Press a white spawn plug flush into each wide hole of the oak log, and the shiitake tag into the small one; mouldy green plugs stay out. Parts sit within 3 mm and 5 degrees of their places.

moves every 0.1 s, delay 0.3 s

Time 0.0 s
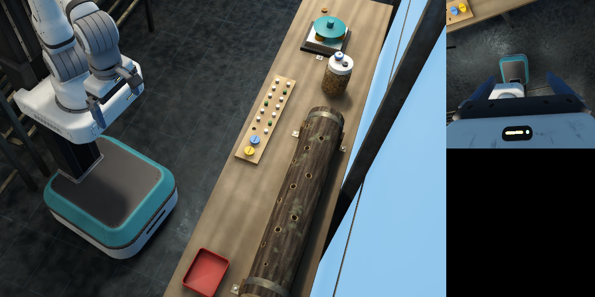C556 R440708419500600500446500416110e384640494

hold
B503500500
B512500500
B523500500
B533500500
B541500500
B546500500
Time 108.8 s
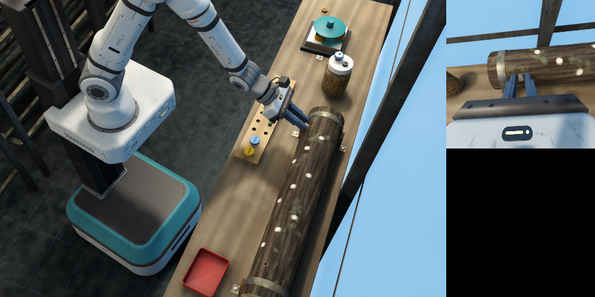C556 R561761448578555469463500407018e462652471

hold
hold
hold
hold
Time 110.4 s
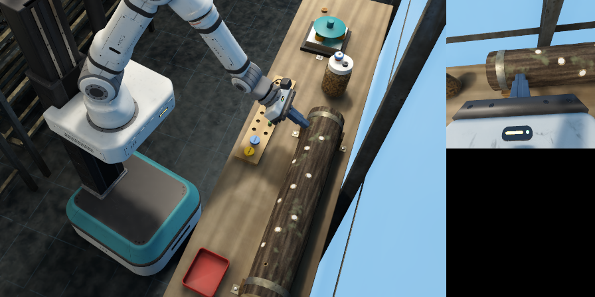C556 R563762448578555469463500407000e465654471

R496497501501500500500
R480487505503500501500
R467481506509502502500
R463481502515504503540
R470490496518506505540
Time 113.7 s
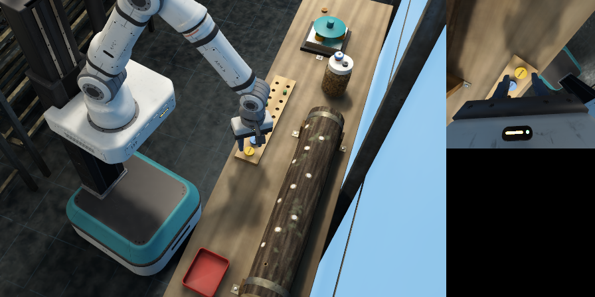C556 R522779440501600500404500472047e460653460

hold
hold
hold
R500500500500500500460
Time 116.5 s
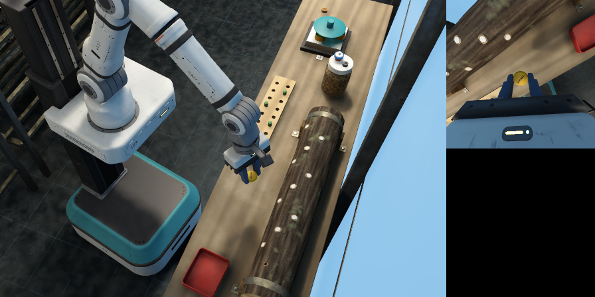C556 R520755398517598489424506435030e446648451

R499483447494484495500
R500485447494485495500
R500487447495487495500
R501491450496489496500
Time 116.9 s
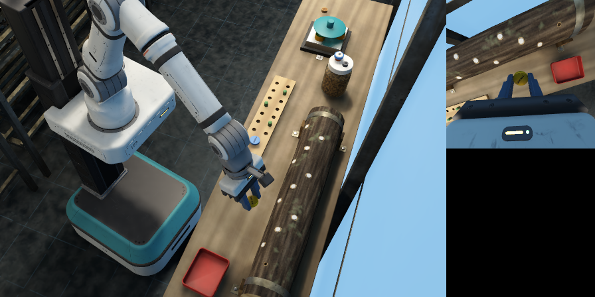C556 R520749375528595486441505420030e445650443

R503496456496491497500
R505505467497494498500
R507510478498496498500
R505509490
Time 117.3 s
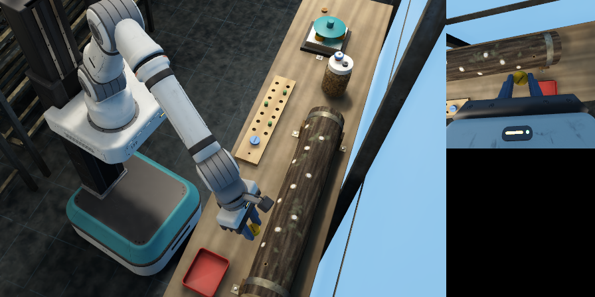C556 R520743354536592485457502410030e446655432

hold
hold
hold
R503507499499500500500
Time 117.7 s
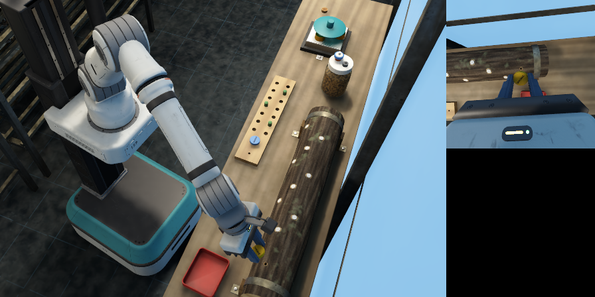C556 R522746344539591485464501407030e448661425

R506513497
R507517497
R507516497
R506515498
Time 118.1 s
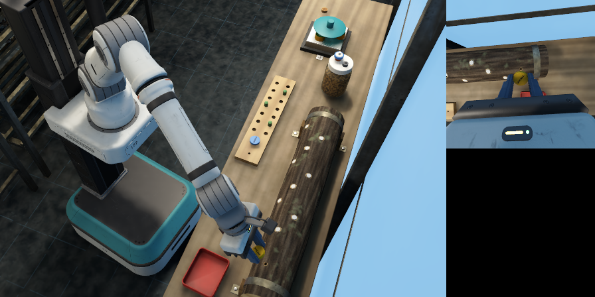C556 R522747344540590485464500407030e449661425

R506513498
R505511498
R504509498
R503506499
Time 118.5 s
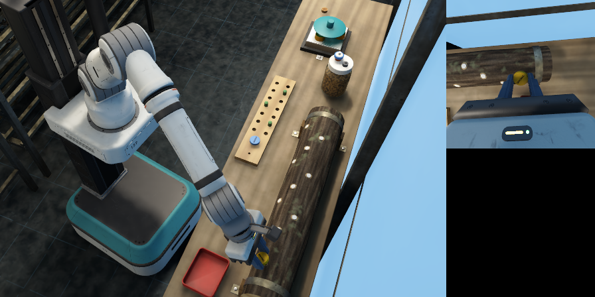C556 R525754342540590484464500407030e451664422

hold
hold
hold
R502504499
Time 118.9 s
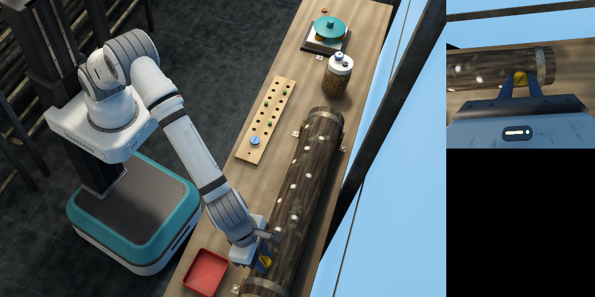C556 R527758342539591484464500407030e453666420

R504508498
R505511497
R507514497
R508516496
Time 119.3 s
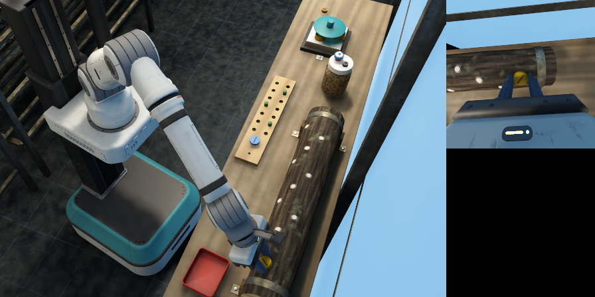C556 R527758342540590484464500407030e453666420

R508518496
R509519496
R510521495
R510521495500500500500
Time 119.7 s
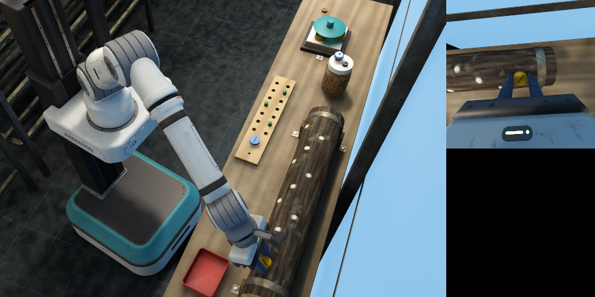C556 R527758342540590484464500407030e454667419

R509519496
R506513497
R503507498
R501502499
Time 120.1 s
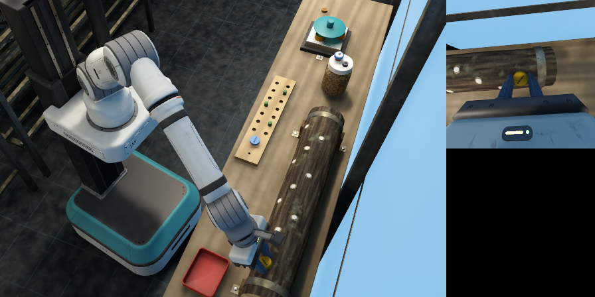C556 R527758342540590484463499407030e454667419

R500498500
R499497500
hold
hold
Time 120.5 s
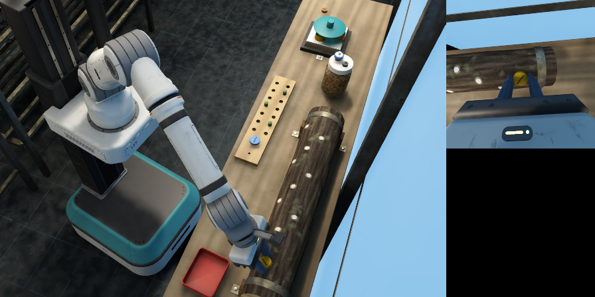C556 R527758342540590484463499407030e453666420

R500498500500500500520
R500499499
hold
R499498500
R495490503
R490478505
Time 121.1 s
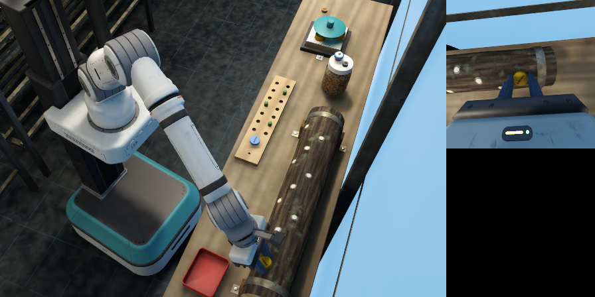C556 R527758342540590483463499407033e453666420

R485464507
R483456507
R485453506
R488455505
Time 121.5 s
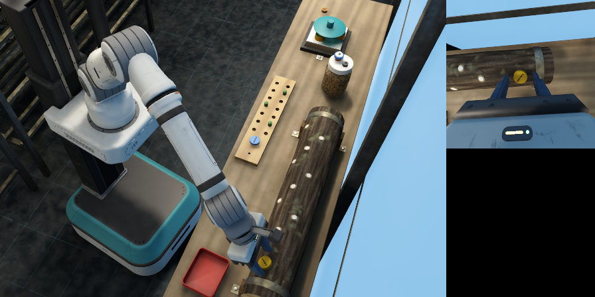C556 R525754342540590484463499407050e451664422

R492463503
R495472502
R498484501
hold
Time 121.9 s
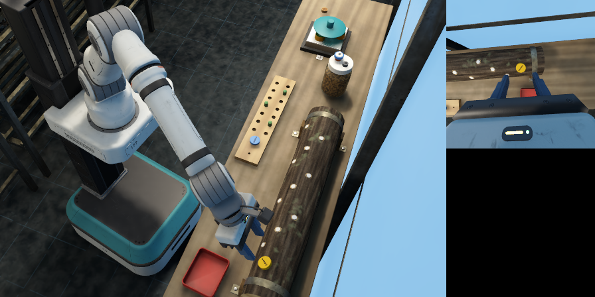C556 R519735345540590483463499407050e445657429

hold
hold
hold
hold
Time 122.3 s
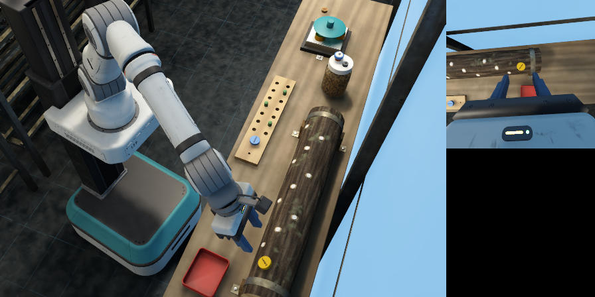C556 R518728345540590484463500407050e443655431

hold
hold
hold
hold
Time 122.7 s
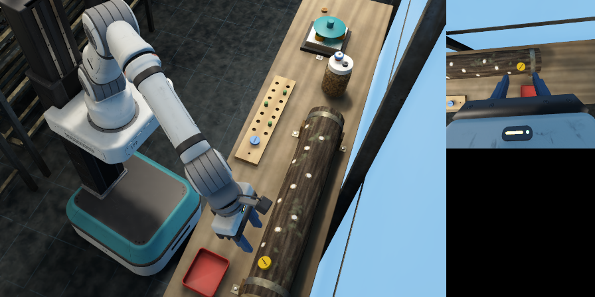C556 R518728345540590484463500407050e443655431

hold
hold
hold
hold
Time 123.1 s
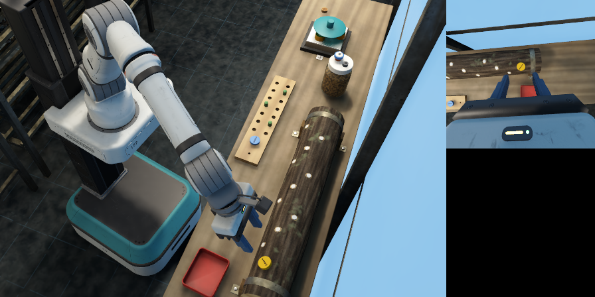C556 R518728345540590484463500407050e443655431

done
